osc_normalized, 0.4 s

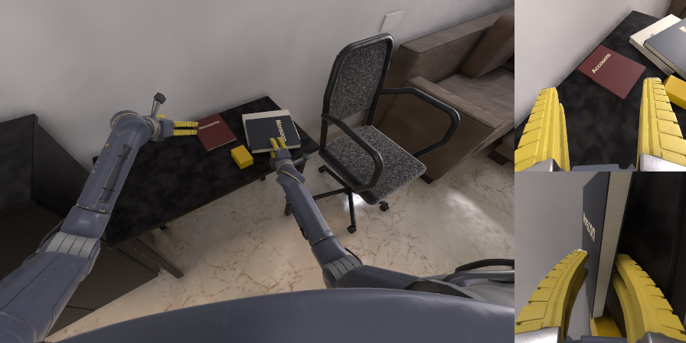R 741 -178 37, 97 4 -25, -25 -1 -97, 37. L 774 197 176, 73 -36 -59, -44 -90 0, 110. Camera 93 -10 736, 59 -8 -80, -14 -99 0

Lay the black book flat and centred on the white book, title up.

[-0.164, 0.007, 0.139, -0.007, 0.189, 0.008, 0.34, 0.000, 0.000, 0.000, 0.000, 0.000, 0.000, -1.00]
